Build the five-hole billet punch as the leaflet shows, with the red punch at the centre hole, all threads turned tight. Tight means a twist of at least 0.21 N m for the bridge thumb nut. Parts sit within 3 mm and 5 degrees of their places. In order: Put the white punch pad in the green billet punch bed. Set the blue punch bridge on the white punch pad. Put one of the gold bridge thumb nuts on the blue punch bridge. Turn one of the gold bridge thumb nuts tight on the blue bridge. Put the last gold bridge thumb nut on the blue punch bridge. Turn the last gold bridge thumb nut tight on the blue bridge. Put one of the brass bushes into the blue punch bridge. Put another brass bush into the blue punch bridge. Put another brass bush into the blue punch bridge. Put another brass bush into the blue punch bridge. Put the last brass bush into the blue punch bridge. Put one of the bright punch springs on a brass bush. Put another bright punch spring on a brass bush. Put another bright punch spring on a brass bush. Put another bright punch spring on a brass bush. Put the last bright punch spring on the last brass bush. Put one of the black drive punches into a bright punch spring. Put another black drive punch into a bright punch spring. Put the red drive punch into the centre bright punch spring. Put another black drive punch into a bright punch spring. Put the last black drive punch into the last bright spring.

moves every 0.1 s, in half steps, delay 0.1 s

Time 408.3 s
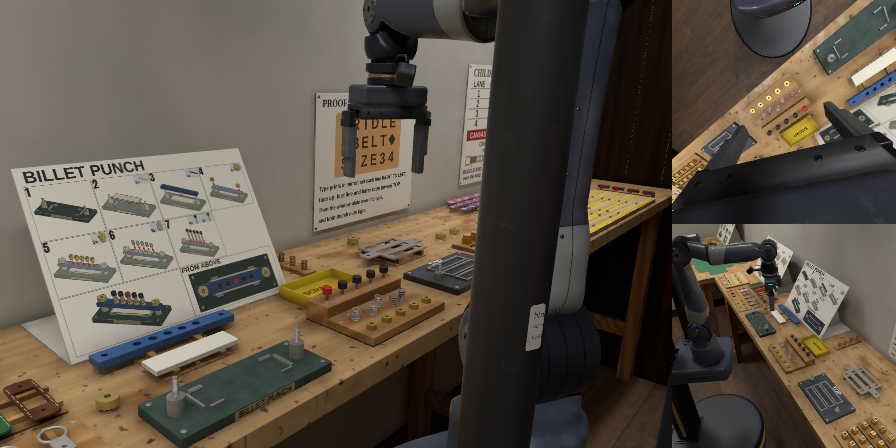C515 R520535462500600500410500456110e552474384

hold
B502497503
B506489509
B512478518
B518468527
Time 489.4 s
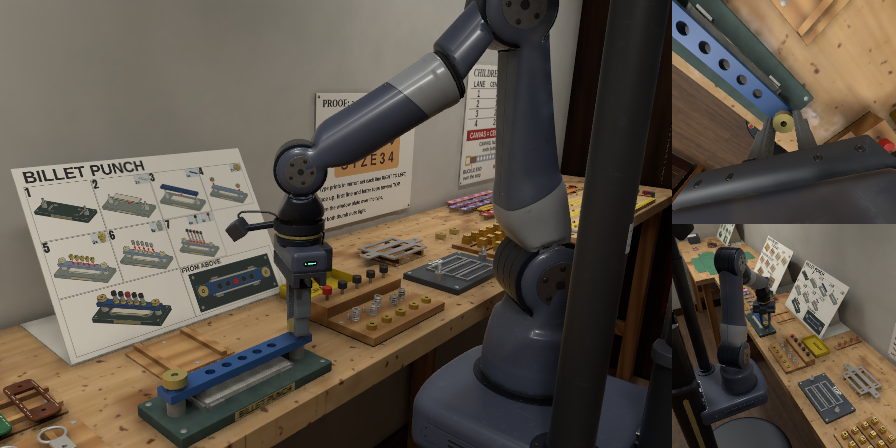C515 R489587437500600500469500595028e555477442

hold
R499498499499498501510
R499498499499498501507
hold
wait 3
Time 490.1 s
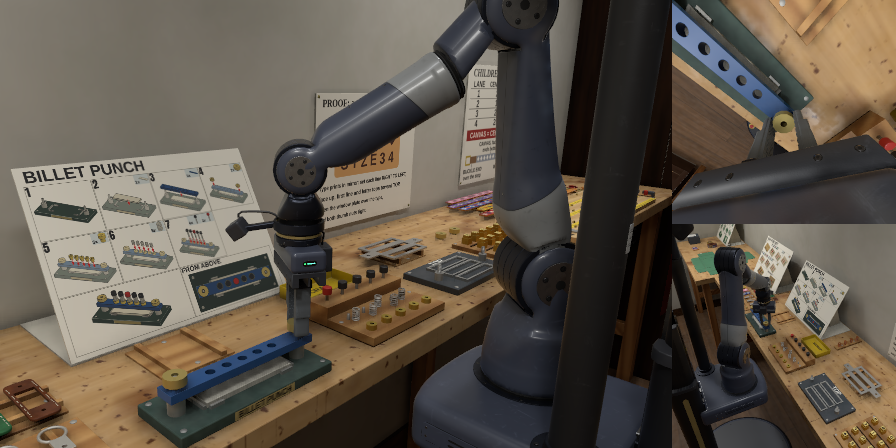C515 R489587436500600500469500595035e555477442

R501500501500484500500
R501500501500458500500
R501498501500428500500
R501498501500406500500
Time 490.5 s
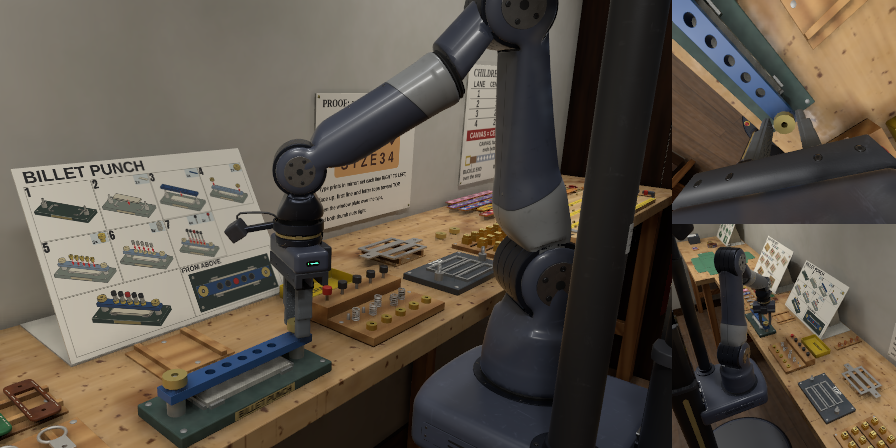C515 R489587436500600500449500586035e555477442

R501500501500394500500
R503500500499390501500
R503498500499390501500
R501498501501388501500
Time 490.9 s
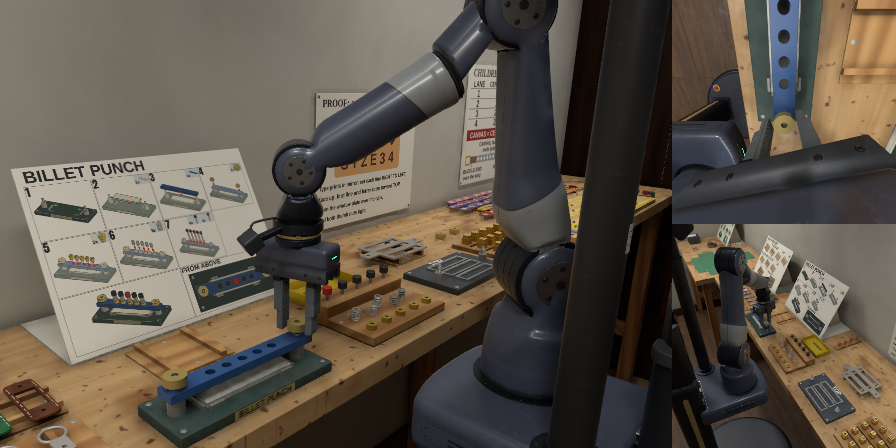C515 R489587436500600499403500525035e555477442

R500500500501388501500
R500500500500390500500
R501500501500390500500
R501498501500390500500
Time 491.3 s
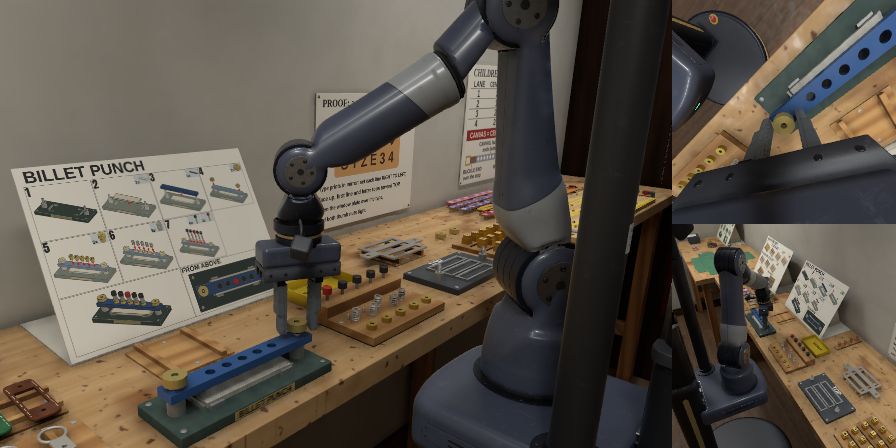C515 R489587436500600500417500444035e555477442

R501498501500390500500
R501500501500390500500
R501500501500390500500
R501498501500390500500
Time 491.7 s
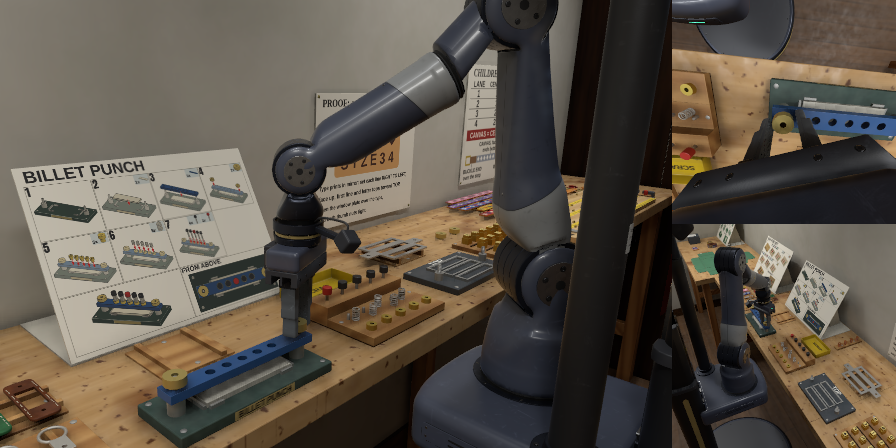C515 R489588436500600500486500401035e555477442

R501498501501390501500
R501500501501392501500
R501500501500390500500
R501498501500390500500
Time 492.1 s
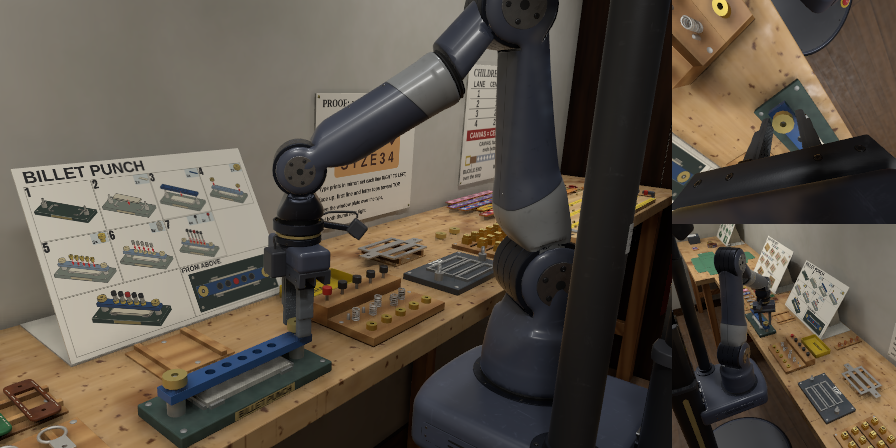C515 R489587436500600500564500423035e555477442

R501498501500390500500
R501500501501388501500
R501500501501390501500
R503498500500390500500
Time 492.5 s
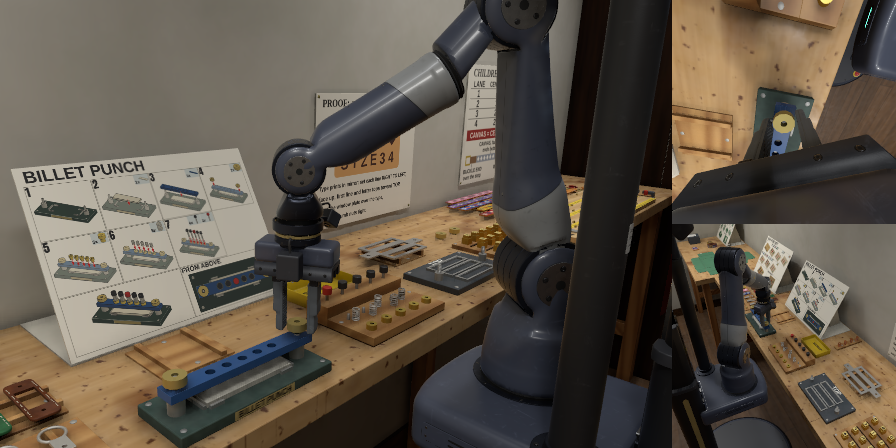C515 R489588436500600500600500496035e555477442

R501498501500400500500
R501500501500418500500
R501500501500444500500
R501500501500474500500
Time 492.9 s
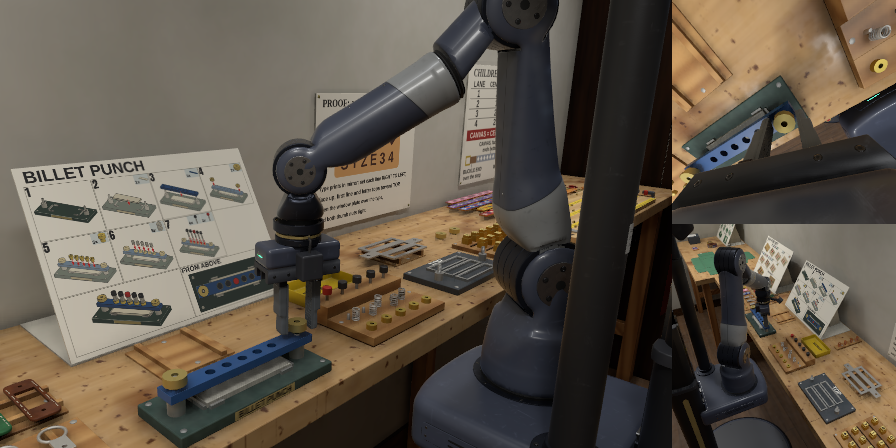C515 R489587436500600500580500560035e555477442

R501498501
hold
R501498501500500500465
hold
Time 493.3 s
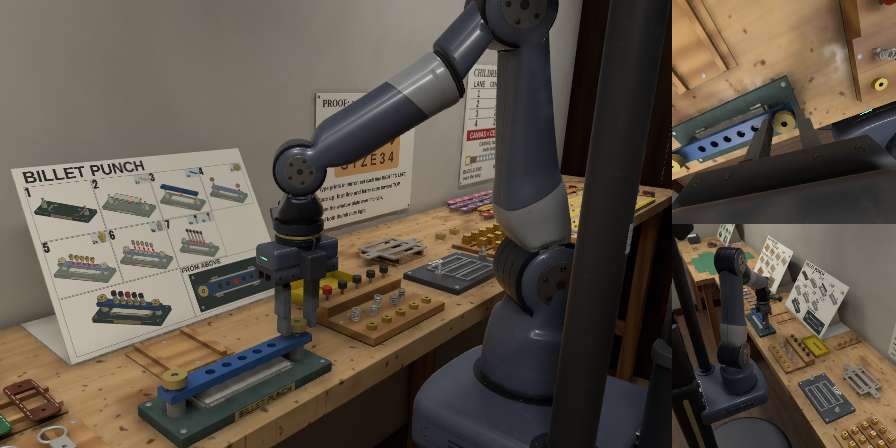C515 R489587436500600500576500565035e555477442

hold
hold
hold
hold
R500500500500516500500
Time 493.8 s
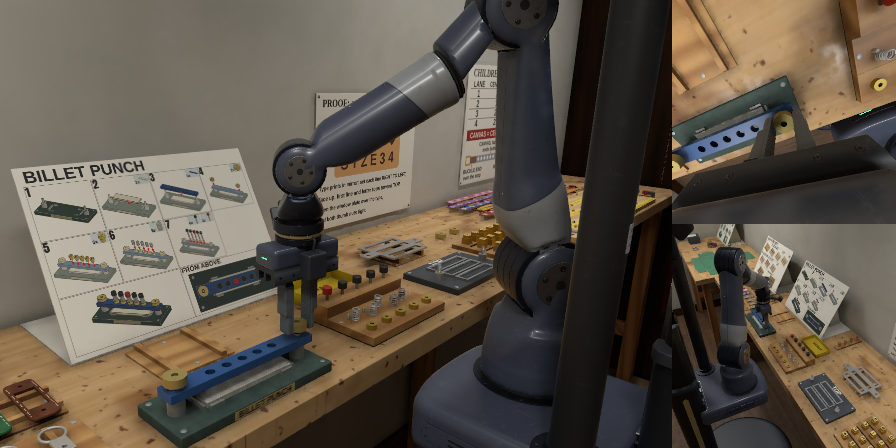C515 R489587437500600500576500565026e555477442

R500500500500544500500
R500500500499572501500
R500500500500594500500
R500500500500608500500
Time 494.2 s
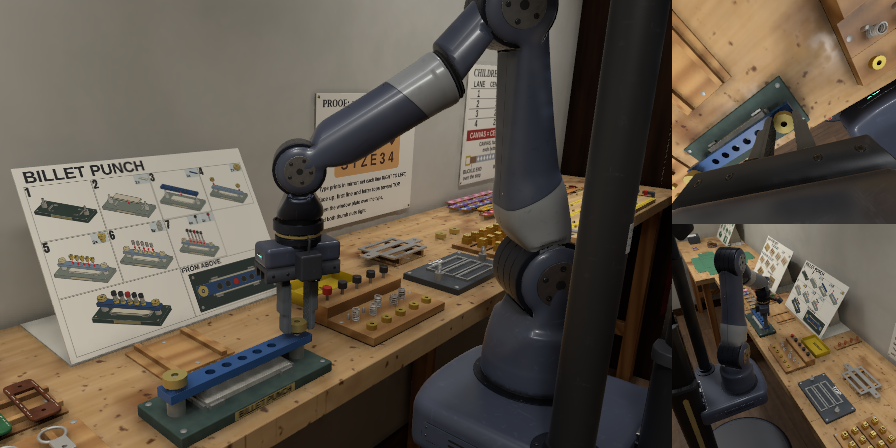C515 R489587437500600500595500530026e555477442

R501500501500610500500
R503500500500610500500
R503500500500608500500
R503500500500610500500
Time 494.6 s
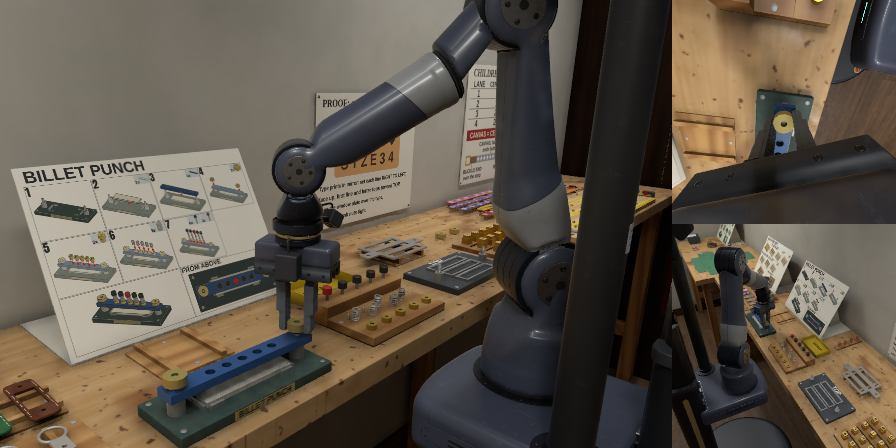C515 R489587437500600500587500451026e555477442

R503500500500612500500
R503500500500612500500
R503500500500610500500
R503500500500612500500
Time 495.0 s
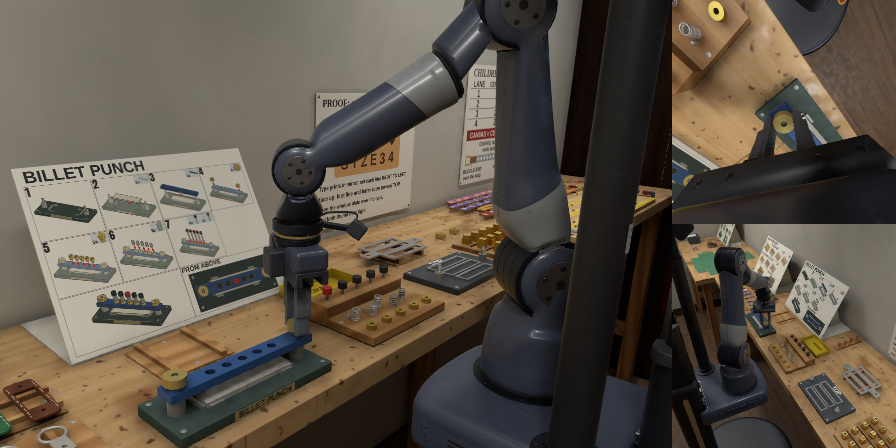C515 R489587437501600500521500402026e555477442

R503500500500610500500
R501498499500610500500
R501498499499610501500
R501498499499608501500
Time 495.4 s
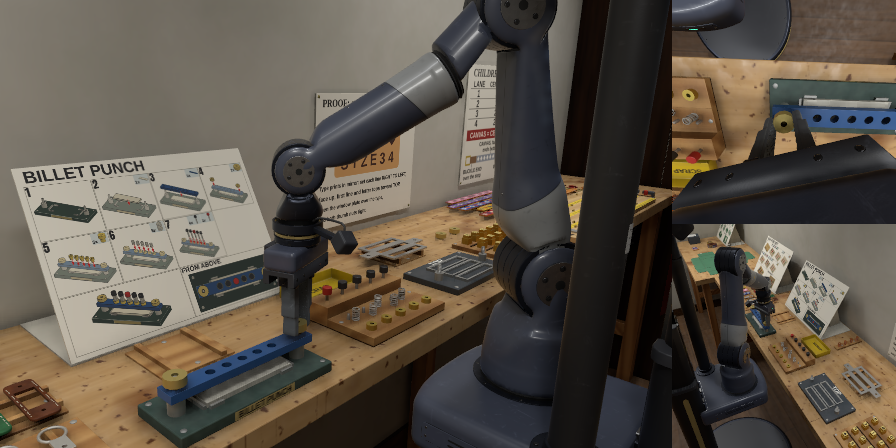C515 R489587437500600500442500418026e555477442

R501498499500610500500
R501498499499612501500
R501498499499612501500
R501498499499610501500
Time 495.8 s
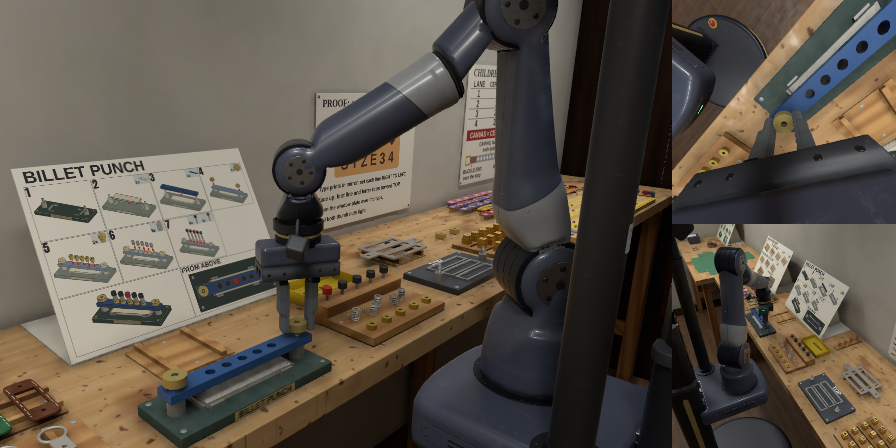C515 R489587437500600500401500488026e555477442

R501498499499610501500
R501498499499612501500
R501498499499610501500
R501498499499602501500
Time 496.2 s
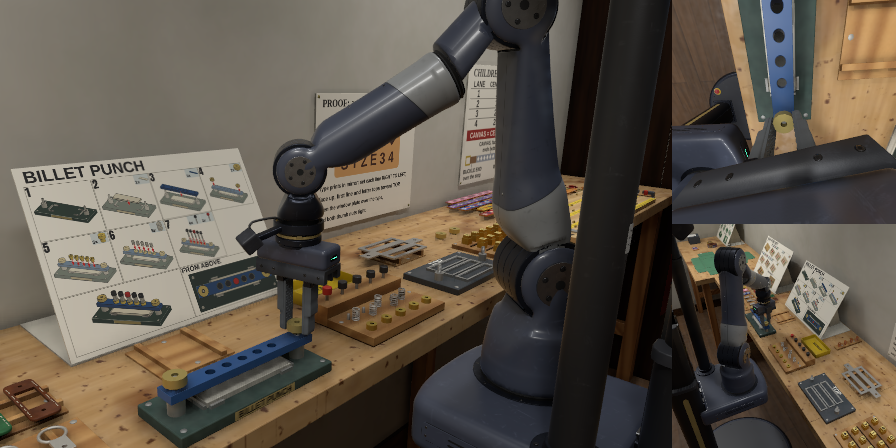C515 R489588437500600500425500566026e555477442

R501498499499584501500
R501498499499556501500
R501498499499526501500
hold
